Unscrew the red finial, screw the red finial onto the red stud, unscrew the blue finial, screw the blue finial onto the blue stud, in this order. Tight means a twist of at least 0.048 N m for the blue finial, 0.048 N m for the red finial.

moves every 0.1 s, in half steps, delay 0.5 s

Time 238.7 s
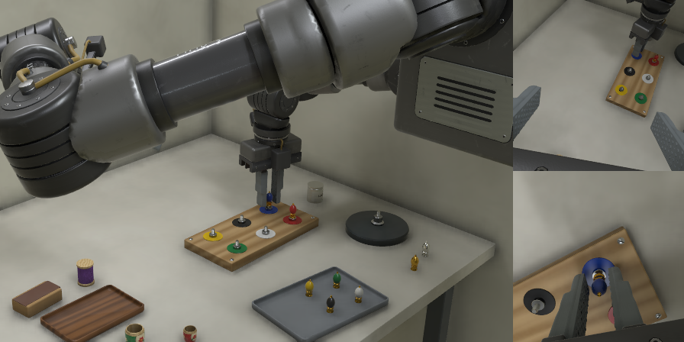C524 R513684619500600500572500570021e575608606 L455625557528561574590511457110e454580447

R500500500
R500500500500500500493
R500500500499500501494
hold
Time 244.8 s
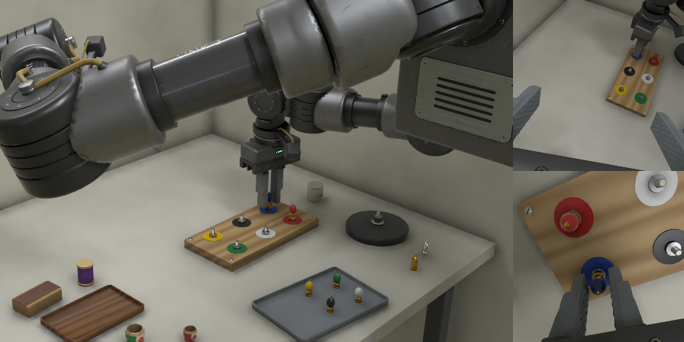C524 R513685619500600501437501422021e582625583 L455625557528561574590511457110e454580447

R500500500499382499500
R500498500499382499500
R500500500499382499500
R500500500500382500500
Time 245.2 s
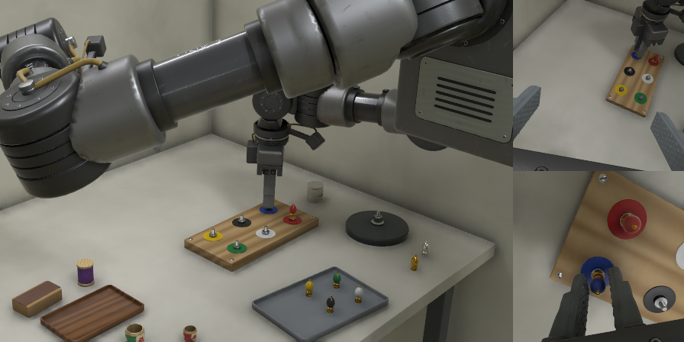C524 R513684619499600501516501401021e581622588 L455624557528561574590511457110e454580447

R501498501500380500500
R501498499499382499500
R500498500499382499500e485470532
R500500500497382500500
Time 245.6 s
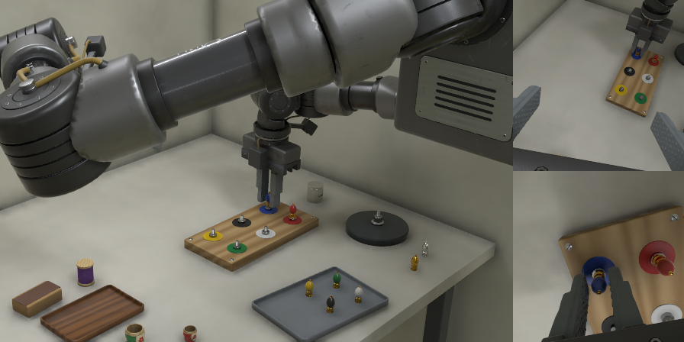C524 R513684619500600500584501445021e578617595 L455625557528561574590511457110e454580447

R500500500499390501500
R501498501500428500500
hold
hold
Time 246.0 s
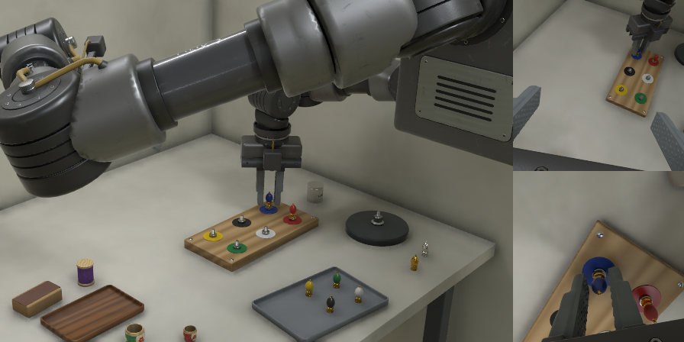C524 R513684619500600500597500526021e576610603 L455624557528561574590511457110e454580447

R500498500499502501492
hold
R500500500500500500500
R500500500500500500494
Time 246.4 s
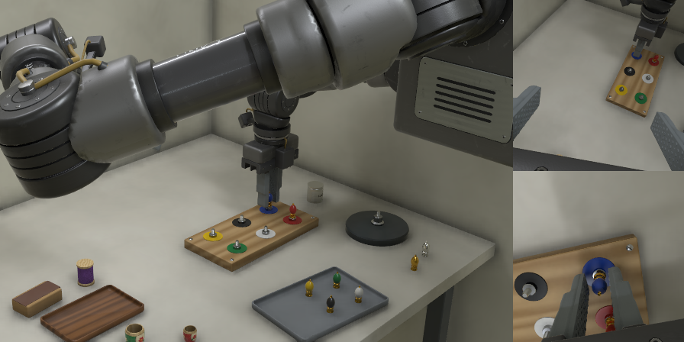C524 R513684619500600500562500578021e574607606 L455624557528561574590511457110e454580447

hold
R500500500500500500500
R500500500500508500500
R500500500500546500495
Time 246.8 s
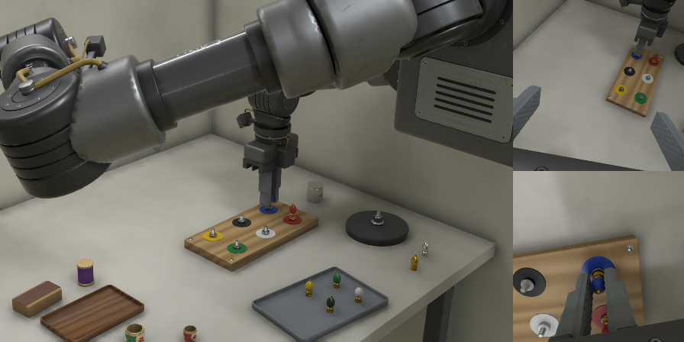C524 R513684619500600499562501578014e575607606 L455625557528561574590511457110e454580447

R500500500500590500500
R499500501500614500500e512528471
R499500501500620500500
R499500501500620500500
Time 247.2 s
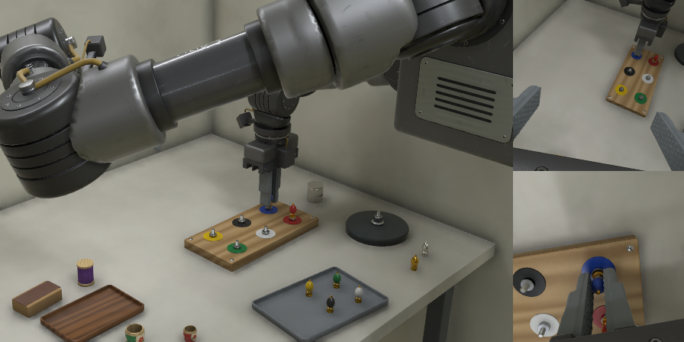C524 R513684619500600499563501578012e575607606 L455624557528561574590511457110e454580447

R499500501500620500500
R499502501500618500500
R499502501500618500500
R499502501500620500500
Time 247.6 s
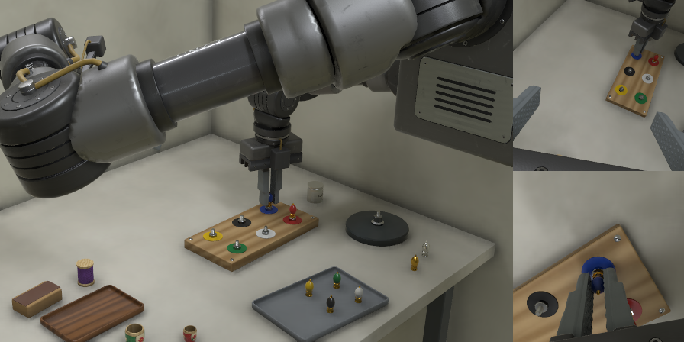C524 R513684619500600499596500528012e576612601 L455624557528561574590511457110e454580447

R500502500500620500500
R500502500500620500500
R500502500500620500500
R500502500500618500500
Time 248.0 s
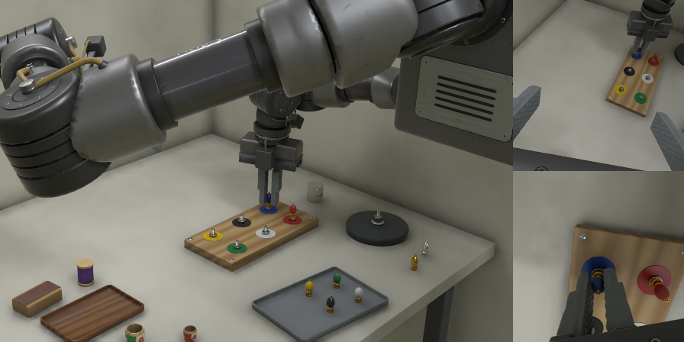C524 R513684619500600500590500456012e578616596 L455624557528561574590511457110e454580447

R500502500500618503500
R500502500500618503500
R500502500499618501500
R500502500500618500500
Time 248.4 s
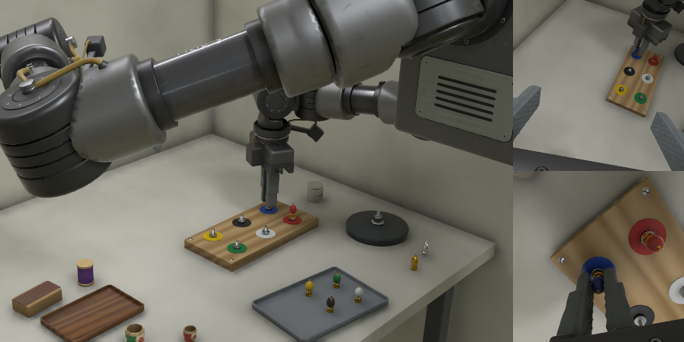C524 R513684619500600501527500404012e580622588 L455624557528561574590511457110e454580447

R500502500500618500500
R500502500500618500500
R500502500499618501500
R500502500499618501500
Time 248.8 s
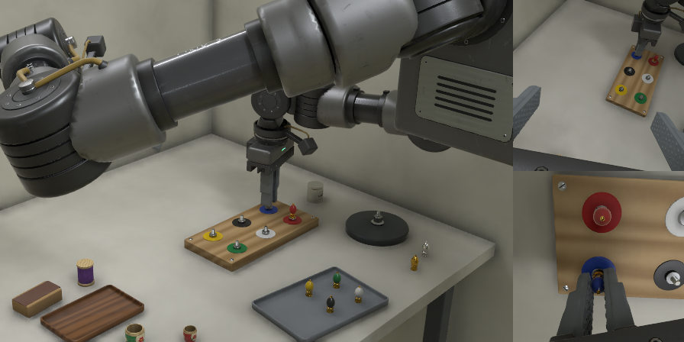C524 R513684619500600501447501415012e582624584 L455624557528561574590511457110e454580447

R500502500500618500500
R500502500500618500500
R500502500500618500500
R500502500500618500500
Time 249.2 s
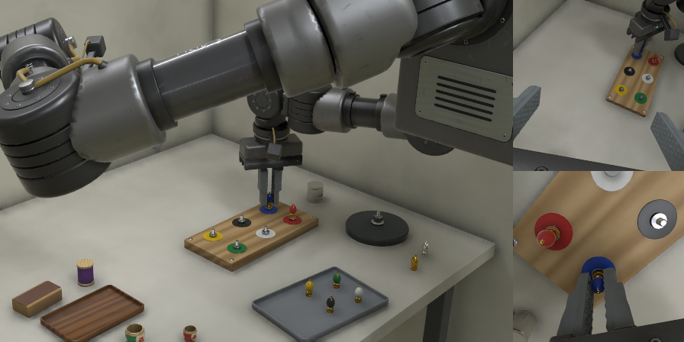C524 R513684619501600501401501483012e580624582 L455624557528561574590511457110e454580447

R500502500500618500500
R500502500500618500500
R500502500500610500500e467478489
R500502500500572500500
